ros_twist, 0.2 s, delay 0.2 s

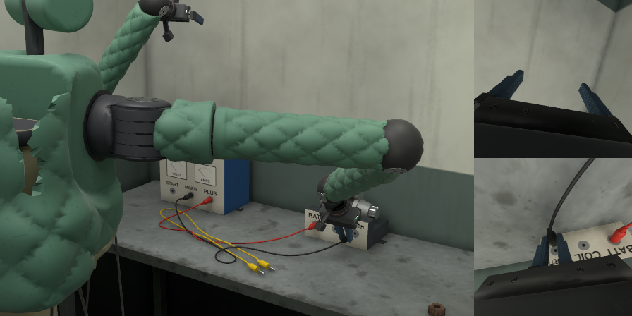R 738 -585 57, 48 -13 -86, 26 97 0, 16. L 847 -18 674, 95 -2 -32, 2 100 0, 110. Base. Camera -1237 -912 867, 91 31 -28, 32 -95 0

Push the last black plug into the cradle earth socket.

right_twist: {linear: {x: 0.033, y: -0.015, z: 0.000}, angular: {x: 0.00, y: 0.00, z: 0.00}}
right_gripper: {position: 0.000}
left_twist: {linear: {x: 0.000, y: 0.000, z: 0.000}, angular: {x: 0.00, y: 0.00, z: 0.00}}
left_gripper: {position: 0.110}
cmd_vel: {linear: {x: 0.000, y: 0.000}, angular: {z: 0.00}}
